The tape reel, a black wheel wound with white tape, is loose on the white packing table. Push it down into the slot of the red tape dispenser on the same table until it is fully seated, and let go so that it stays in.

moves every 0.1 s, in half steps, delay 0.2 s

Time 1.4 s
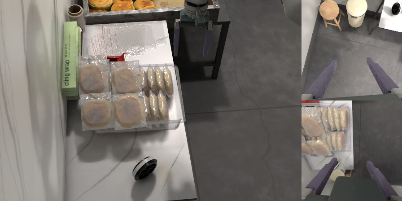C554 R536737465498597477600501498080e575687519 L624714344474596488459500591080e686660383

hold
R498498493501496503500
R493496483501488503500
R488492473502478507500
R482490466505472510497
R483490463507466511500
R481490462507462511500
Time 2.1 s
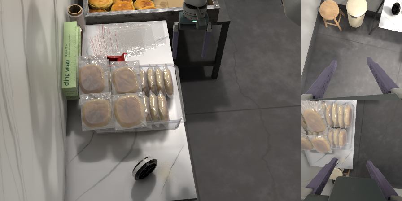C554 R534736460497598478599506510077e570687516 L624714344474596488459500591080e686660383

R482490465506462513500
R482490465506462513500
R484492465504462512500
R484492467504462512500
R485492470506462513500
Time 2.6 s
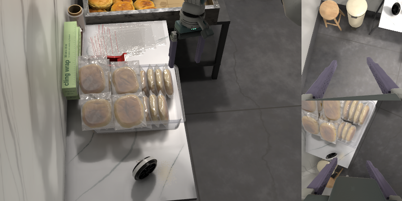C554 R530733451493598482590514542077e560687510 L624714344474596488459500591080e686660383

R485490470506462513497
R485492470506462513500
R485492470504460512500
R487492470504462512500
R487492470507462511500
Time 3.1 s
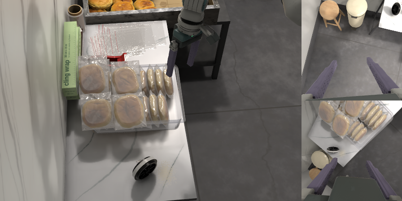C554 R526731444488598484569520569074e552685504 L624714344474596488459500591080e686660383

R487492470506462513500
R485492470506462513500
R486492472504462512500
R485492470504462512497
R487490470506462513500
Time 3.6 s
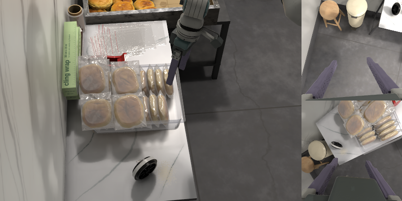C554 R523730437483597485544521587074e548683499 L624714344474596488459500591080e686660383

R487492470506462513500
R487492470506462513500
R485492470504462512500
R485490470506462513500
R485492470507462511497
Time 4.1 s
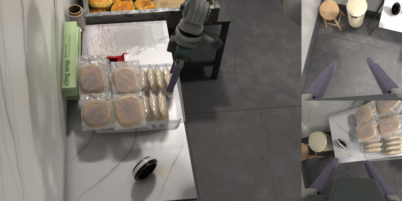C554 R519727429478596484508519598071e543680493 L624714344474596488459500591080e686660383

R486492468506462513500e482482479
R486490466504462512500
R484490465504462512500
R484490465507462511500
R485490463506462513500
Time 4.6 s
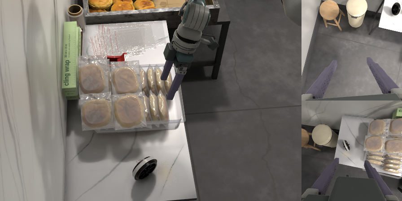C554 R515725421474594481474512596068e539676487 L624714344474596488459500591080e686660383

R484490461506462513497
R482490458504462512500
R481488456504462512496
R481486456505470510500
R482488454504480508500
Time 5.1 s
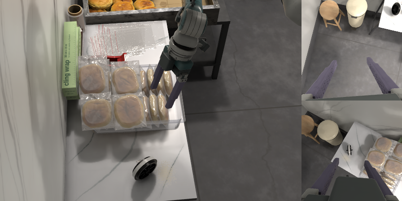C554 R511723411471593476444503583064e537672480 L624714344474596488459500591080e686660383

R485490463501488503500
hold
hold
R500500500
hold
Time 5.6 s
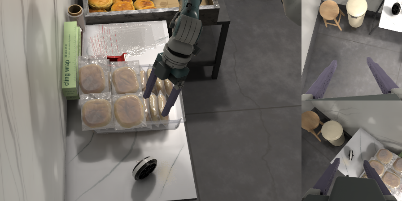C554 R508721404471592475435500576064e537670474 L624714344474596488459500591080e686660383

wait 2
R500506500e498504499 L500506500e500506500
R500514500e498514499 L500516500e500516500
R500526500e500526500 L500526500e500526500
R500536500e500536500 L500536500e500536500
R500546500e500544500 L500544500e500544500
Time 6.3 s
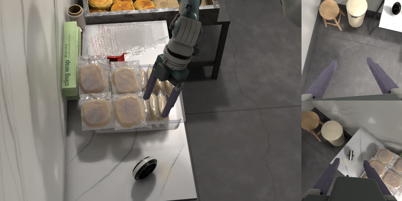C554 R508723404471592475436500577064e537672474 L624717344474596488459500591080e686663383

R500554500e502550501 L500554500e499550502
R499556502e502550501 L500556500e499550502
R500550500e502548501 L500550500e500546500
R500548500e500546500 L500548500e500546500
R500548500e500546500 L500548500e500546500
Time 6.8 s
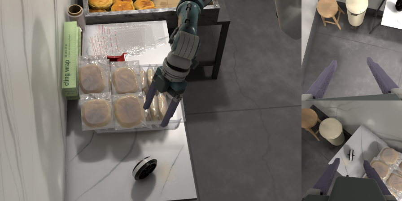C554 R508736404471592475436500576064e537684474 L624730344474596488459500591080e686674384

R500546500e500546500 L500546500e500546500
R500544500e500546500 L500544500e500546500
R500546500e500546500 L500544500e500546500
R500544500e500546500 L500546500e500546500
R500542500e500544500 L500542500e500544500
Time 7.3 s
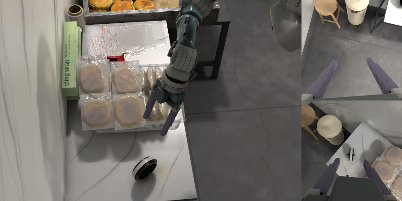C554 R508748404471592475436500576064e537695474 L624741344474596488459500591080e686686384

R500544500e500544500 L500544500e500544500
R500544500e500544500 L500544500e500544500
R500542500e500544500 L500542500e500544500
R500542500e500544500 L500542500e500544500
R500544500e500544500 L500544500e500544500
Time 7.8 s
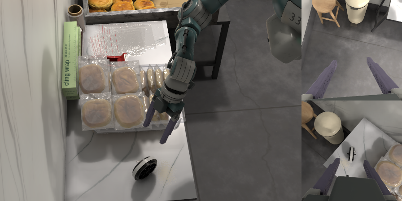C554 R508758404471592475436500577064e537706474 L624752344474596488459500591080e686697384

R500546500e500544500 L500546500e500544500
R500544500e500544500 L500544500e500544500
R500544500e500544500 L500544500e500544500
R500542500e500544500 L500542500e500544500
R500542500e500544500 L500542500e500544500
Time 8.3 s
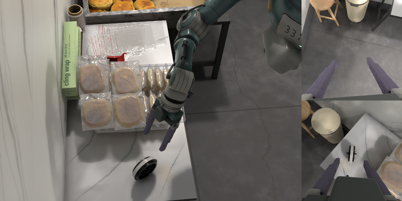C554 R508769404471592475436500577064e537717474 L624763344474596488459500591080e686708384

R500544500e498544499 L500544500e500544500
R500542500e498544499 L500542500e501544498
R500534500e496542501 L500534500e501542498
R500522500e498530499 L500522500e501530498
R500512500e498516499 L500512500e501516498
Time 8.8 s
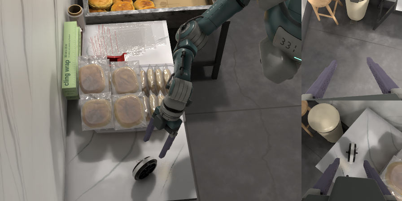C554 R508779404471592475436500577064e537726474 L624772344474596488459500591080e686717384

hold
hold
hold
R495520496
R489540490499502502492
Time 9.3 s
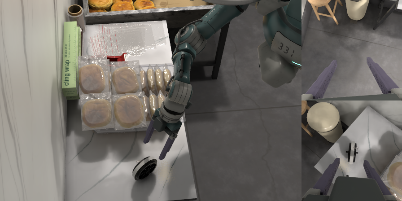C554 R508781404471592475436500577064e536730474 L624774344474596488459500591080e686720383

R484558486
R482564484500502500486
R484556486
R487542489500500500460
R492526493499500502460
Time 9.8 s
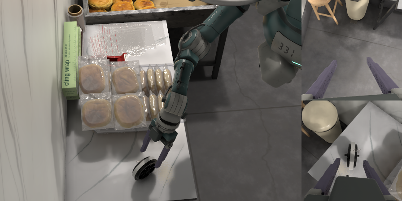C554 R505793401470592476437500577053e540731468 L624774344474596488459500591080e686720383

R495514496499500502460
R497506497500500500465
hold
hold
hold
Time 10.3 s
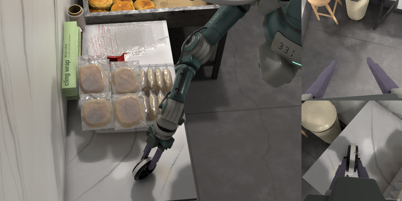C554 R503797400470592475436500577026e542730465 L624774344474596488459500591080e686720383

R501480503
R499454504
R495420509500502500500
R490400516500506500500
R490390524500510500500
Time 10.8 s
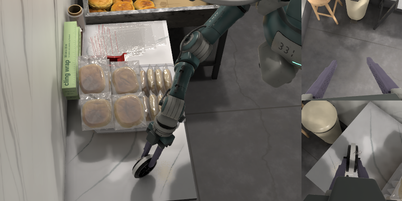C554 R503789401470592475437500577026e539729468 L624774344474596488459500591080e686720383

R487388532500512500500
R482390542500514500500
R478394554502516501500e467462529
R471408568502518501500
R466422583500518500500
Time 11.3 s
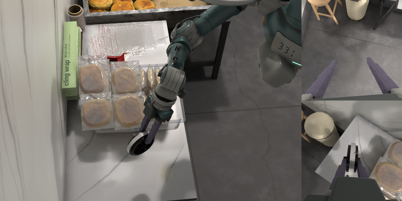C554 R500762410467592478445500583026e531723474 L624774344474596488459500591080e686720383

R461442599501520498500
R460458607503520499500
R456472612503520499500
R456480612500520500500
R455486614500520500500
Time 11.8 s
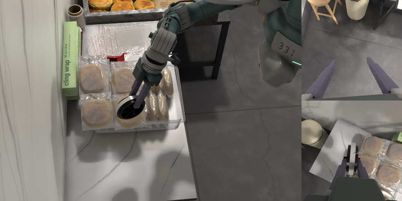C554 R490748433465592484459500591026e526717490 L624774344474596488459500591080e686720383

R455488616502520501500
R455492616502520501500
R455496614500520500500
R459498611500518500500
R460498607502516501500
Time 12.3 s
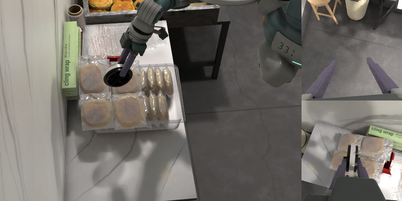C554 R480746461462592490474500597026e527711512 L624774344474596488459500591080e686720383

R459498602502514501500e522478554
R460498600502514501500e520504534
R461508603501514498500
R460520607502512501500
R462542606502508501500
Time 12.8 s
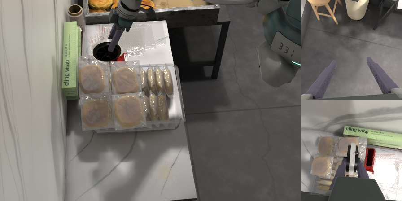C554 R470745486462592494486501599026e532708524 L624774344474596488459500591080e686721383

R466566596
R473588575
R483602551
R490600528
R497588514
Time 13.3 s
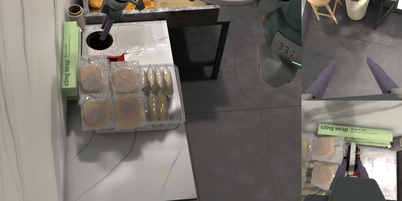C554 R462761507461592496489500599026e537716526 L624774344474596488459500591080e686721383

R501558504
R500526500
R501508498
hold
hold
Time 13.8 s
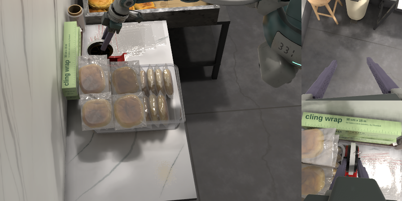C554 R461773508461592496490500599026e538721525 L624774344474596488459500591080e686721383

hold
R501518503
R501538504
R501552503
R502554501
R500546500500500500500
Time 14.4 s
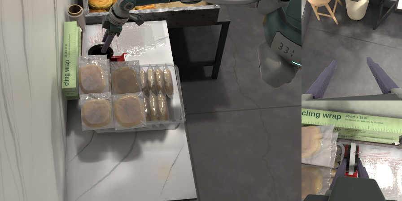C554 R461779509461592496490500599026e539723524 L624774344474596488459500591080e686721383

R500536500
R498524499
R500518500
R500516500
R500514500
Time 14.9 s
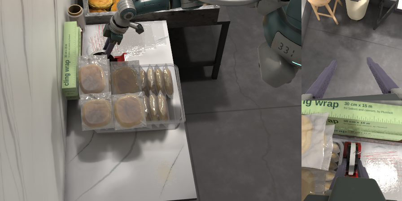C554 R461788509461592496489500599026e539726521 L624774344474596488459500591080e686721383

R500514500
R500514500
hold
hold
hold
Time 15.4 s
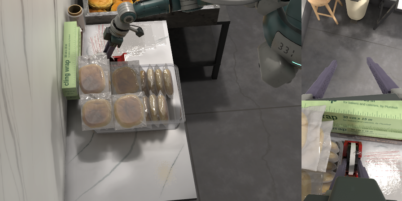C554 R461791509461592496489500599026e539727520 L624774344474596488459500591080e686720383

hold
R502504501501500498522
R502500501
R502484501
R504466501500500500529
R508444503
R514432503500500500526
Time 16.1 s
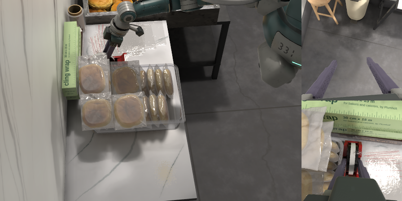C554 R462788509462592496489500599038e539726521 L624774344474596488459500591080e686721383

R523424501
R527424503e516478535
R528434503e515482530
R524446504
R515468501
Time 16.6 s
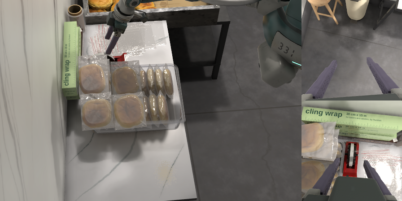C554 R467771510461592496489500599064e543721529 L624774344474596488459500591080e686720383

hold
R500498500
hold
hold
hold
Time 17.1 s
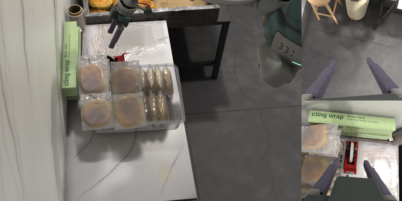C554 R469766510462592496489500599064e543721531 L624774344474596488459500591080e686720383

hold
hold
hold
hold
hold
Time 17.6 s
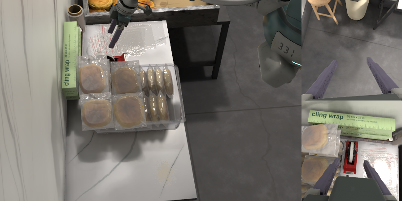C554 R469766510462592496489500599064e543721531 L624774344474596488459500591080e686720383

done
